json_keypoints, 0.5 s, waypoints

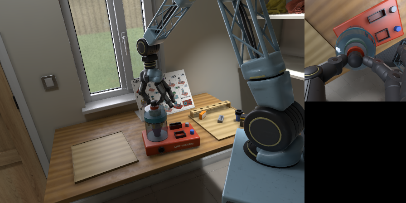R 585 -218 275, 1 0 -100, -99 -12 -1, 28, tips 0 -27 175, 30 95 176, 0 24 177, -30 101 175. Base. Camera 119 649 699, 44 -80 -40, -89 -44 -10
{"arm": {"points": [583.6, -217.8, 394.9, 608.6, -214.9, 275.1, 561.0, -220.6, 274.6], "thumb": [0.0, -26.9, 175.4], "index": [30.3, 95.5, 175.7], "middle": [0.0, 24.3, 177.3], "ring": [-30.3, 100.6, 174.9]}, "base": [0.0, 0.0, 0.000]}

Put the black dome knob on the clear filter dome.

{"arm": {"points": [582.9, -217.3, 393.2, 611.5, -209.5, 273.5, 556.7, -224.6, 272.9], "thumb": [0.0, -33.2, 175.5], "index": [30.3, 100.5, 172.7], "middle": [0.0, 30.7, 177.4], "ring": [-30.3, 106.1, 171.9]}, "base": [0.3, 0.0, 0.001]}
